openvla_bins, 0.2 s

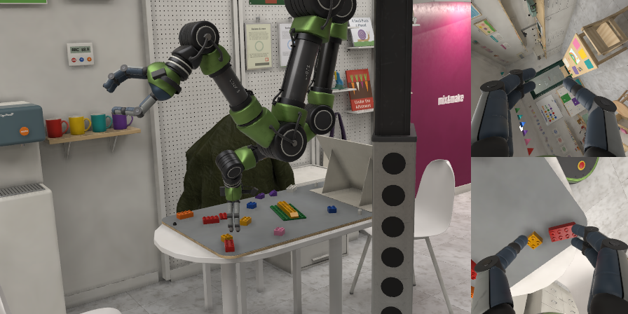R 0 231 1858, 6 98 19, -8 19 -98, 69, tips 0 -44 145, 12 42 147, -12 42 146. L -272 -134 1210, -94 33 5, 30 91 -30, 43, tips 0 30 145, 12 -29 146, -12 -29 146. Base. Camera 1422, -4 -98 -20

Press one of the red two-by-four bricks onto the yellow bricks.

118 143 120 128 110 126 139 128 128 128 128 128 128 128 128 128 128 128 128 128 128 128 87 128 128 128 128 128 128 128 128 128 128 128 128
